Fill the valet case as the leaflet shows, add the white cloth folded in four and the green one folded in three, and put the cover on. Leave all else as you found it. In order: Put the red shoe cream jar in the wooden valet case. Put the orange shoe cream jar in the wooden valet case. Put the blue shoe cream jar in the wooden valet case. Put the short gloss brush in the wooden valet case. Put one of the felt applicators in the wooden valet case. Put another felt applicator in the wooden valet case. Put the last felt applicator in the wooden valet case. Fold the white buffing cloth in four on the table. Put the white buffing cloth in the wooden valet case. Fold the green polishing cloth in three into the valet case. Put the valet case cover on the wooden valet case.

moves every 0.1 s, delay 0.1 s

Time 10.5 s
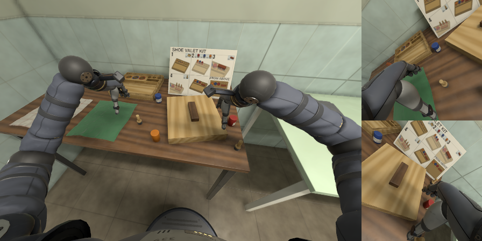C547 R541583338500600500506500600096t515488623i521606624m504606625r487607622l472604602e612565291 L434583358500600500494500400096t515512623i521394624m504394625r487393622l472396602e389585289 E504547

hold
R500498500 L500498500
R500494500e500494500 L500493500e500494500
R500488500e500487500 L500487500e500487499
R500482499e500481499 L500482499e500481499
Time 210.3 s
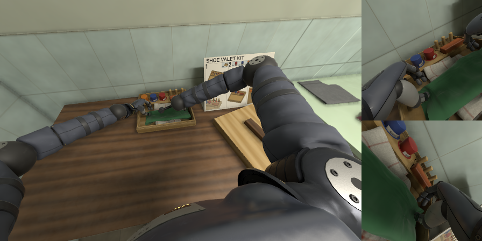C552 R506633384535591522480485597024t515528624i524567625m506566625r490540565l479539558e562549339 L452633375535591522496524403023t515472624i524434625m506434625r490460566l478461558e395569276 E478552

R500490499i500499500l500500502 L500490499l500500501
R500481500 L500481500
R499478500 L500478500
R499480499e503487499 L500481499l501500501
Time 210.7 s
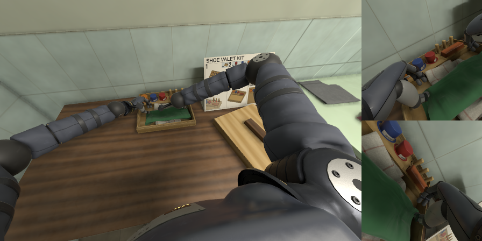C552 R506626384535591522480485597023t515528624i524566625m506566625r490540566l478539560e564545339 L452627375535591522496524403022t515472624i524435625m507435625r490460566l478461559e393566276 E478552

R500489500 L500488500
hold
R501500500
hold
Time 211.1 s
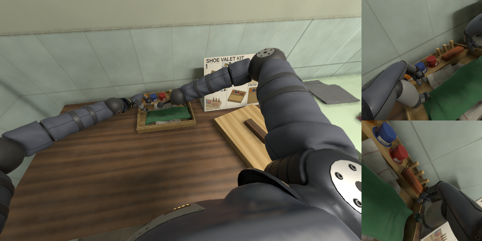C552 R506624384535591522480485597023t515528624i524566625m506566625r490540566l478539560e565543339 L452624375535591522496524403022t515472624i524435625m507435625r490460566l479461560e393564276 E478552

hold
R500496500 L500496499
R500491500e499491500 L500491499e500489501
R500485500e499483500 L500485500e500481501
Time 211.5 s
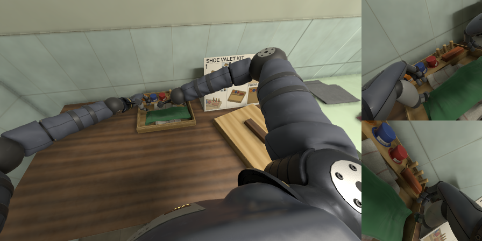C552 R506623384535591522480485597023t515528624i524566625m506566625r490540566l478539560e565543339 L452623375535591522496524403022t515472624i524435625m507435625r490460566l479461560e392563276 E478552

R499479500e500480500 L500479500e500480500
R500475499e502479500 L500475499e499478500
R500477500e501478500 L500476500e500478500
R500479500e500478500 L500479500e500479500
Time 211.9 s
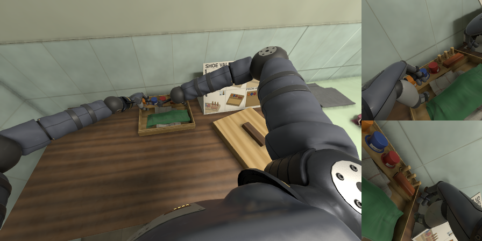C552 R506622384535591522480485597023t515528624i524566625m506566625r490540566l478539560e565542339 L452622375535591522496524403022t515472624i524435625m507435625r490460566l479461560e392562276 E478552

R500480500e500479500 L500480500e500479500
R500479500e501480500 L500479500e500479500
R500479499e500479500 L500479500e500479500
R500481499e500480500 L500481500e500480500
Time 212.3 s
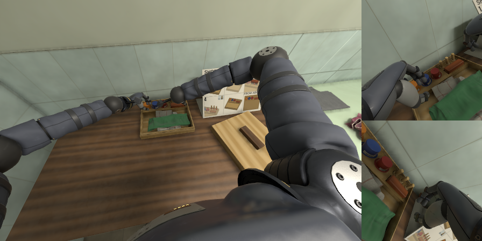C552 R506622384535591522480485597023t515528624i524566625m506566625r490540566l478539560e565542339 L452622375535591522496524403022t515472624i524435625m507435625r490460566l479461560e392562276 E478552

R500481500e500481500 L500481500e500481500
R500480500e501481500 L500480500e500481500
R500480500e500480500 L500480500e500480500
R500482500e500481500 L500481499e500481500
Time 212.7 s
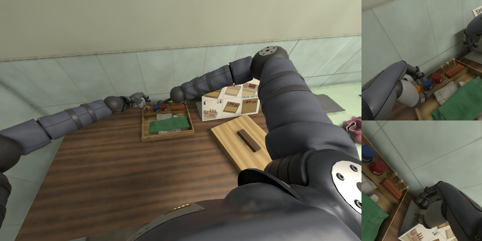C552 R506622384535591522480485597023t515528624i524566625m506566625r490540566l478539560e565542339 L452622375535591522496524403022t515472624i524435625m507435625r490460566l479461560e392562276 E478552

R500482500e500481500 L500481499e500481500
R500480500e500480500 L500480500e500481500
R500480500e500480500 L500481500e500481500
R500484500e499482500 L500484500e501483500
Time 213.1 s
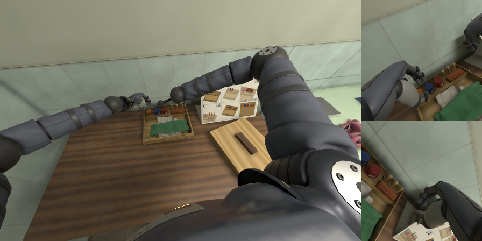C552 R506622384535591522480485597023t515528624i524566625m506566625r490540566l478539560e565542339 L452622375535591522496524403022t515472624i524435625m507435625r490460566l479461560e392562276 E478552

R500489499e498486501 L500489500e502487501
L500495500
hold
hold
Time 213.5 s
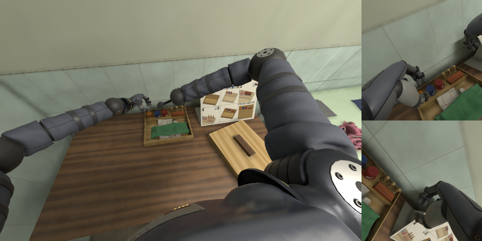C552 R506624384535591522480485597023t515528624i524566625m506566625r490540566l478539560e564543339 L452624375535591522496524403022t515472624i524435625m507435625r490460566l479461560e393563276 E478552

hold
hold
R510501495500504502500 L494495496
R520504490500508503500 L485490493
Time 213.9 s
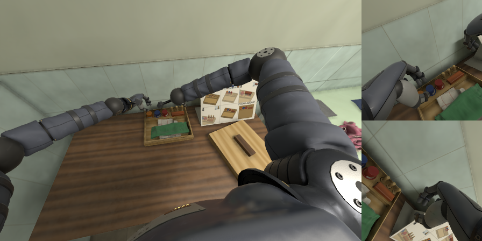C552 R508624383535591521482485597023t515528624i524566625m506566625r490540566l478539560e566543338 L451623374535591522496524403022t515472624i524435625m507435625r490460566l479461560e392563275 E478552

R530507484500512504500 L477485490
R538508480501515505500 L472481488
R542510478501517506500e529505491 L467479486e480474482
R543510477500518506500 L465477485
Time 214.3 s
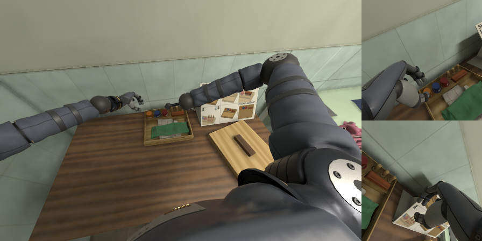C552 R523628375531594515504483598023t515528624i524566625m506566625r490540566l478539560e577546336 L439615369535591522496525403022t515472624i524435625m507435625r490460566l479461560e384555268 E478552

R544510477500518506500 L467478486
R544511477500518506500 L471482488
R544510478500518506500e530506484 L479486491
R543510478500517505500 L485490494
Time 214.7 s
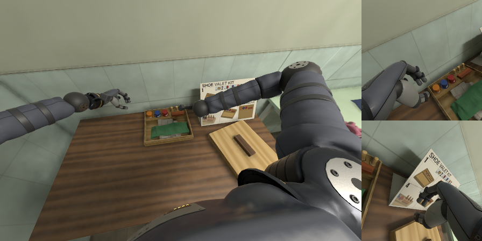C552 R542632365525597507532485593023t515528624i524566625m506566625r490540566l478539560e592549329 L426607364535591522496525403022t515472624i524435625m507435625r490460566l479461560e377547260 E478552

R544511478501517505500e536511476 L492495497
R544511477501518506500
R545510477500518506500
R544510478500517506500
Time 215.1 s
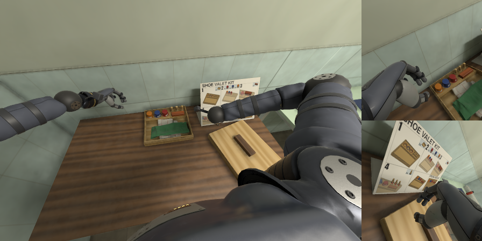C552 R559637356518598503554487583023t515528624i524566625m506566625r490540566l478539560e603553321 L424606364535591522496525403022t515472624i524435625m507435625r490460566l479461560e376547259 E478552

R544511477500517506500
R543511477501518506500
R543510476501518506500
R543510477500517506500
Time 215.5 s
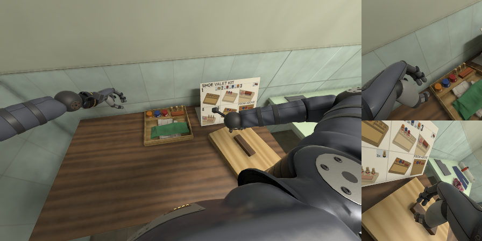C552 R580642345508600501578493563023t515528624i524566625m506566625r490540566l478539560e620553302 L424606364535591522496524403022t515472624i524435625m507435625r490460566l479461560e376547259 E478552

R542510478500516505500
R539510480500515505500
R528511485500512504500
R516512491500507502500
